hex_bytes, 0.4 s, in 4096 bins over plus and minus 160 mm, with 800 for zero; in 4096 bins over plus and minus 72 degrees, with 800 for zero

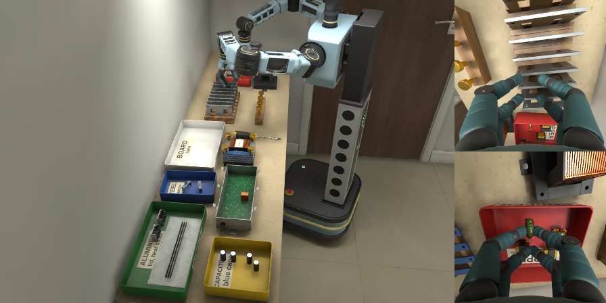R 51 995 1932, -1 100 -4, -27 -4 -96, 4, tips 19 -10 130, 19 10 129, -19 5 130, -19 -4 130. L -34 944 1653, 4 100 -1, -96 4 26, 21, tips 19 19 131, 19 -18 131, -19 -18 131, -19 19 131. Base. Camera 1069, -3 64 77, 100 5 0

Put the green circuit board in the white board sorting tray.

8017ED922800800800FFF8017338DF7FA8E19A08008D29A58007309C87FA8047FD800800800CE6800800800800800800800800800800800800800800800
